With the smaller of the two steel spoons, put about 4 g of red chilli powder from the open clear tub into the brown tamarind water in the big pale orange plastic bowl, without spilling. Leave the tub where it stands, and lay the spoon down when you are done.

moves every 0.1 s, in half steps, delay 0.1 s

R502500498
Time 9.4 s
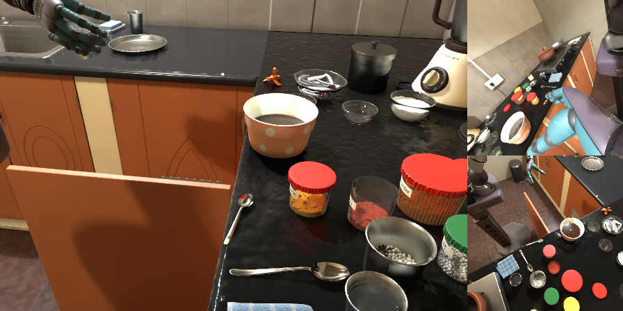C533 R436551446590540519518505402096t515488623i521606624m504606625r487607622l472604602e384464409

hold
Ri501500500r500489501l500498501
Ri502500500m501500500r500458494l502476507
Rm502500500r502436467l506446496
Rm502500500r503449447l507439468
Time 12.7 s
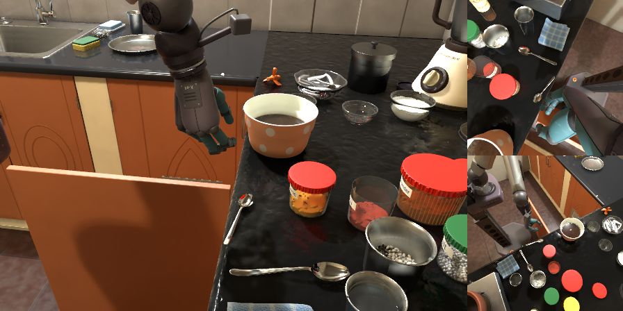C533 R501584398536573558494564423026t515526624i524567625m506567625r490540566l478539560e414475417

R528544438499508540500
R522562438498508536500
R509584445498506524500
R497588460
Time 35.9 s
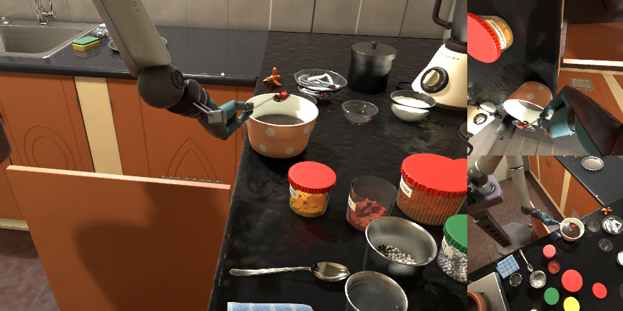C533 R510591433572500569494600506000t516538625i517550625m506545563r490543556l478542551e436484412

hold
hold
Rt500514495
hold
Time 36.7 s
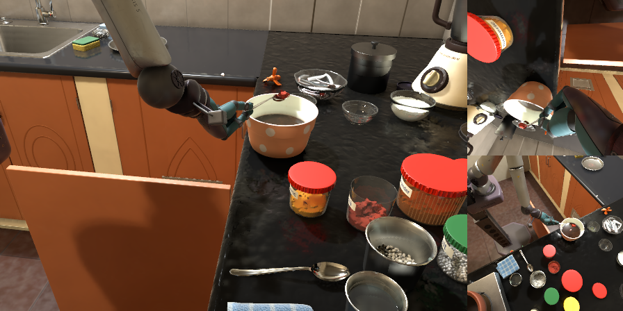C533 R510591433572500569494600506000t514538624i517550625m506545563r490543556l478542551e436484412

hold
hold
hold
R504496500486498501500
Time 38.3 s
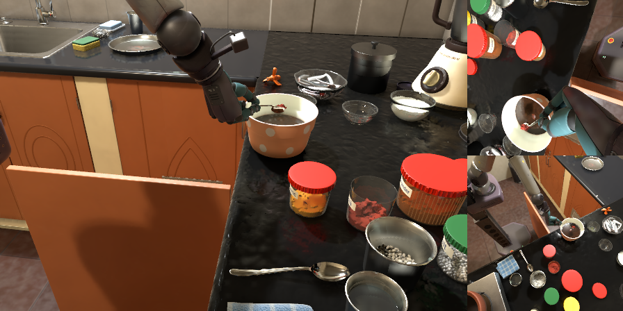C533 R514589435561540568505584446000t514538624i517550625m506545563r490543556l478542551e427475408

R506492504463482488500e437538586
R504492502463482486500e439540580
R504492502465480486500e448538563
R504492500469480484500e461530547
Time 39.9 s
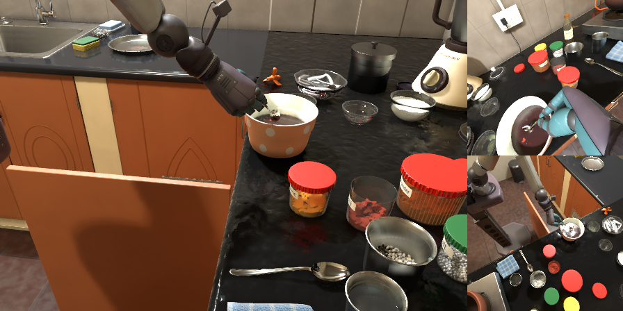C533 R517586437551562560559525424000t515538624i517550625m506545563r490543556l478542551e417482423

R500498496500500500500
R500498498
hold
hold
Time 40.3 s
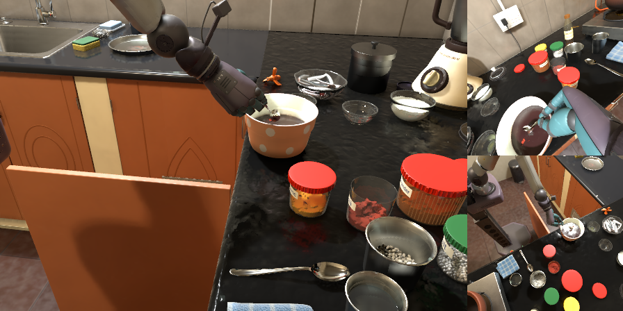C533 R517586437551562560560525424000t515538624i517550625m506545563r490543556l478542551e417482423

hold
hold
hold
hold
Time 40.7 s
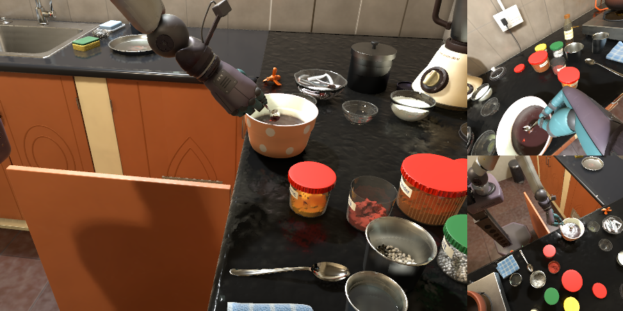C533 R517586437551562560560525424000t515538624i517550625m506545563r490543556l478542551e417482423

hold
hold
hold
hold
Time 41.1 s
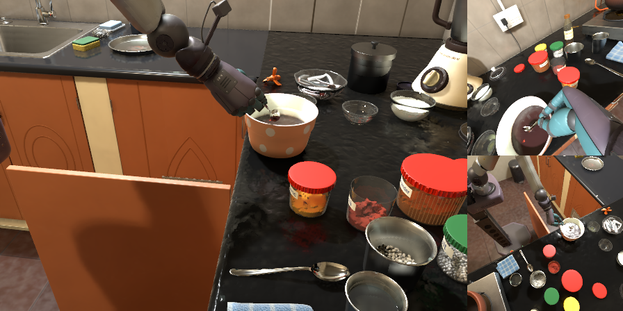C533 R517586437551562560560525424000t515538624i517550625m506545563r490543556l478542551e417482423

hold
hold
hold
hold
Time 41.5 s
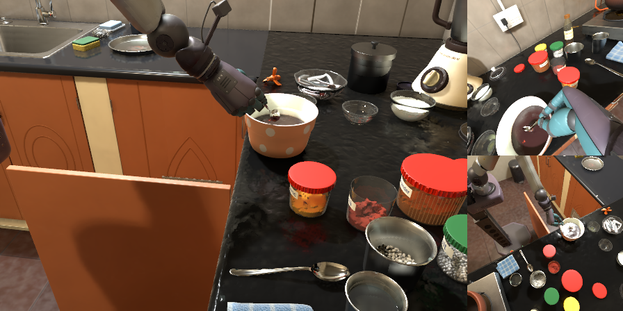C533 R517586437551562560560525424000t515538624i517550625m506545563r490543556l478542551e417482423

hold
hold
hold
hold
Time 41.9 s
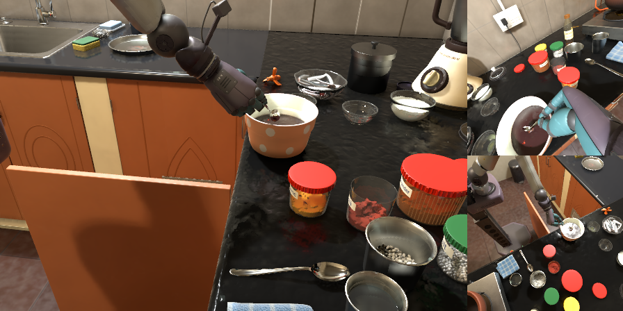C533 R517586437551562560560525424000t515538624i517550625m506545563r490543556l478542551e417482423

hold
hold
hold
hold
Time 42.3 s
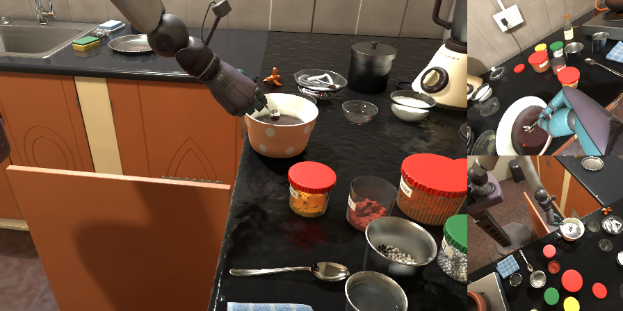C533 R517586437551562560560525424000t515538624i517550625m506545563r490543556l478542551e417482423

hold
hold
hold
hold
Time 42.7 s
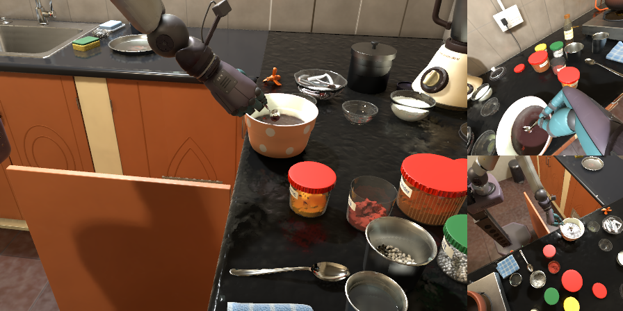C533 R517586437551562560560525424000t515538624i517550625m506545563r490543556l478542551e417482423

hold
hold
hold
hold
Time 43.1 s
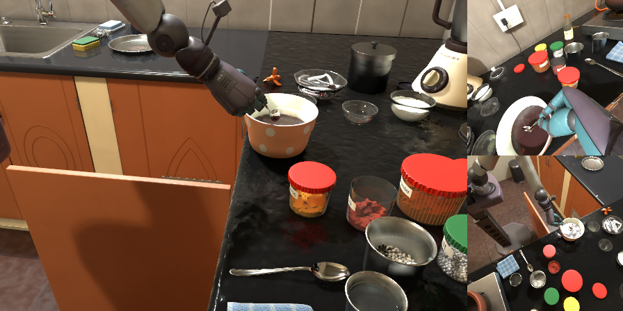C533 R517586437551562560560525424000t515538624i517550625m506545563r490543556l478542551e417482423

hold
hold
hold
hold
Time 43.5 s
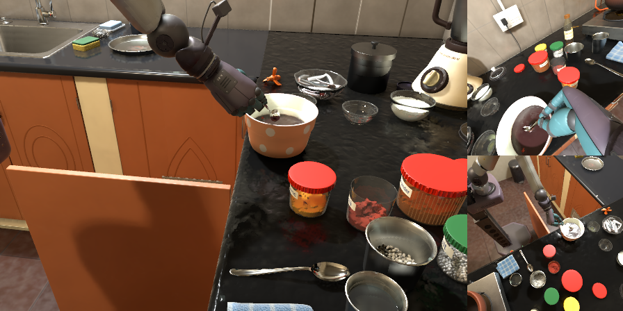C533 R517586437551562560560525424000t515538624i517550625m506545563r490543556l478542551e417482423

hold
hold
hold
hold
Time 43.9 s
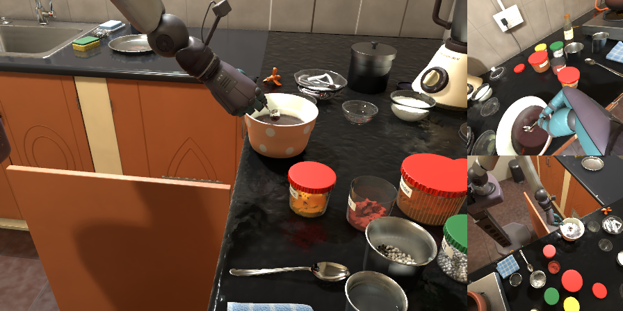C533 R517586437551562560560525424000t515538624i517550625m506545563r490543556l478542551e417482423

hold
hold
hold
hold
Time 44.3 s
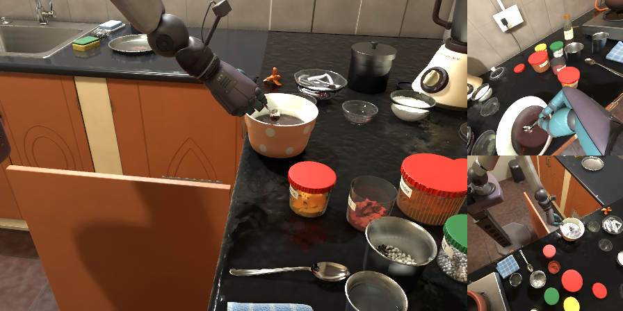C533 R517586437551562560560525424000t515538624i517550625m506545563r490543556l478542551e417482423

hold
hold
hold
hold
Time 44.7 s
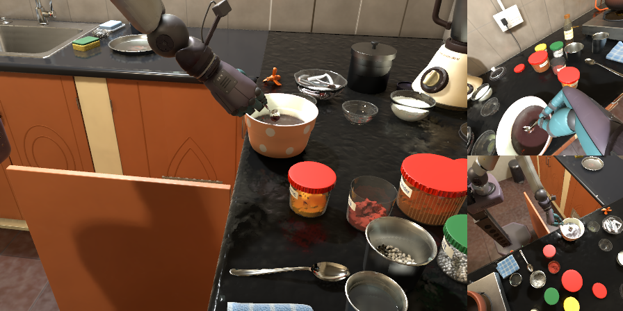C533 R517586437551562560560525424000t515538624i517550625m506545563r490543556l478542551e417482423

hold
hold
hold
hold
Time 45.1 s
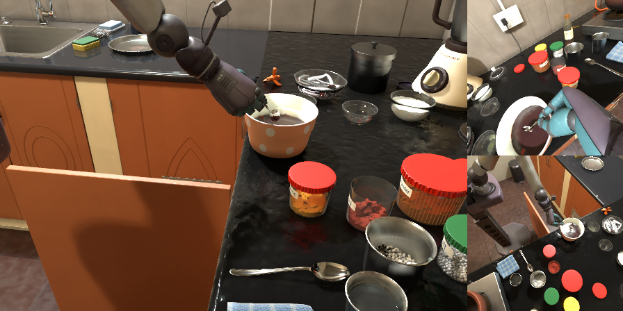C533 R517586437551562560560525424000t515538624i517550625m506545563r490543556l478542551e417482423

hold
hold
hold
hold
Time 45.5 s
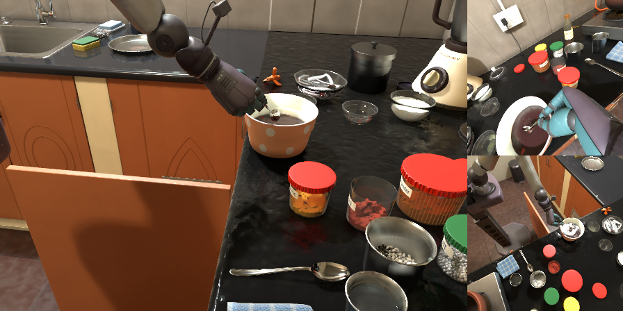C533 R517586437551562560560525424000t515538624i517550625m506545563r490543556l478542551e417482423

hold
hold
hold
hold
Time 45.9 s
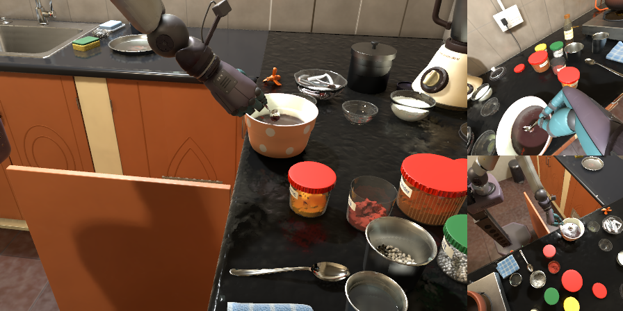C533 R517586437551562560560525424000t515538624i517550625m506545563r490543556l478542551e417482423

hold
hold
hold
hold
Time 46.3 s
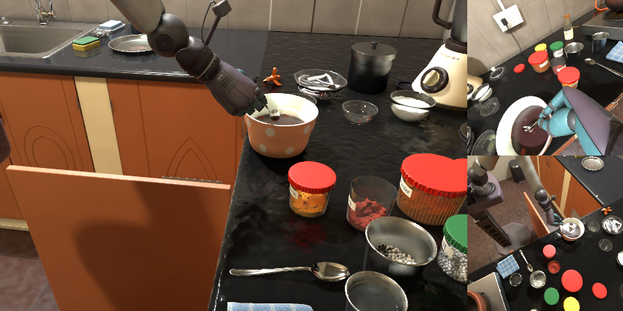C533 R517586437551562560560525424000t515538624i517550625m506545563r490543556l478542551e417482423

hold
hold
hold
hold
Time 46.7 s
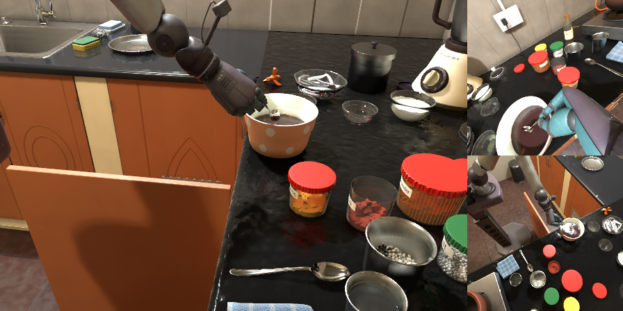C533 R517586437551562560560525424000t515538624i517550625m506545563r490543556l478542551e417482423

hold
hold
hold
hold
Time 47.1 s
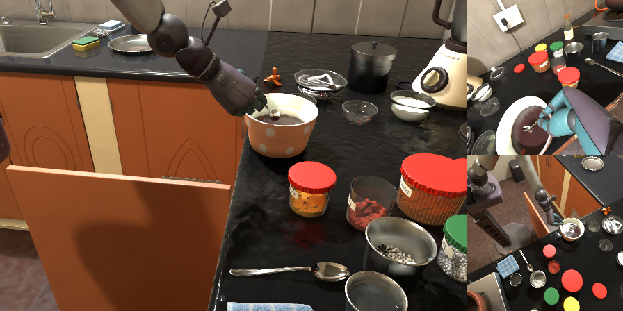C533 R517586437551562560560525424000t515538624i517550625m506545563r490543556l478542551e417482423

hold
hold
hold
hold
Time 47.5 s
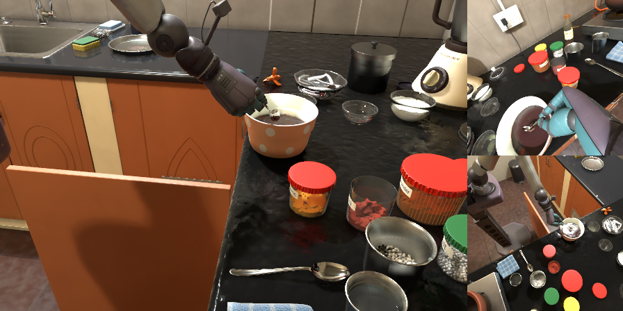C533 R517586437551562560560525424000t515538624i517550625m506545563r490543556l478542551e417482423

hold
hold
hold
hold
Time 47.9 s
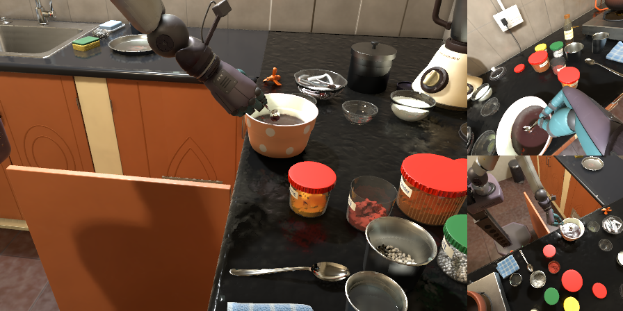C533 R517586437551562560560525424000t515538624i517550625m506545563r490543556l478542551e417482423

hold
hold
hold
hold
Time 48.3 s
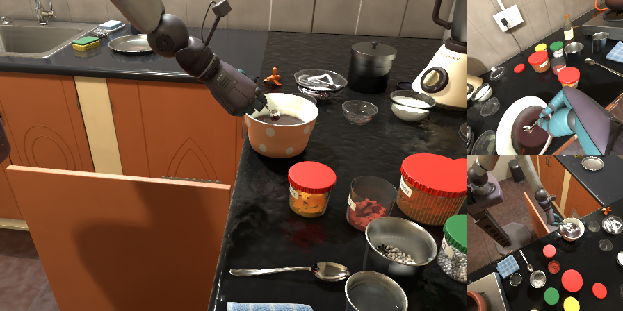C533 R517586437551562560560525424000t515538624i517550625m506545563r490543556l478542551e417482423

hold
hold
hold
hold
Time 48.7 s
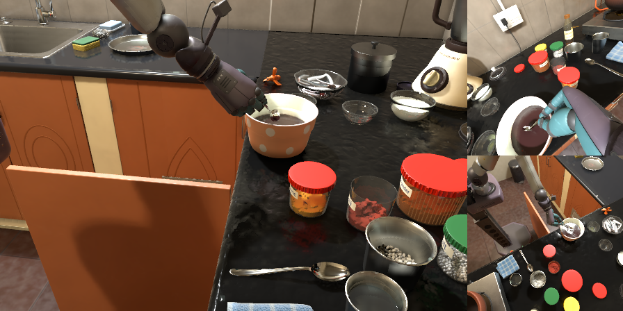C533 R517586437551562560560525424000t515538624i517550625m506545563r490543556l478542551e417482423

hold
hold
hold
hold
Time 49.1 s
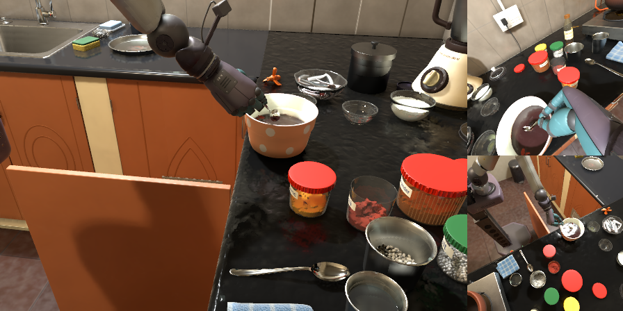C533 R517586437551562560560525424000t515538624i517550625m506545563r490543556l478542551e417482423

hold
hold
hold
hold
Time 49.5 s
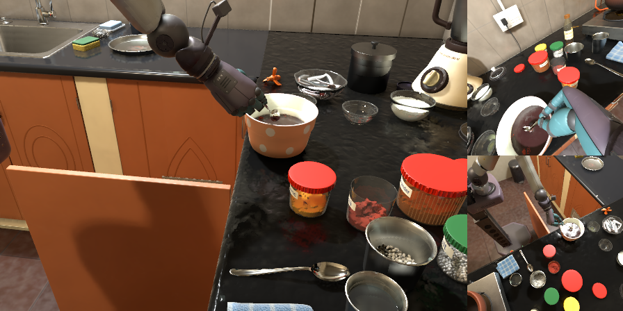C533 R517586437551562560560525424000t515538624i517550625m506545563r490543556l478542551e417482423

hold
hold
hold
hold
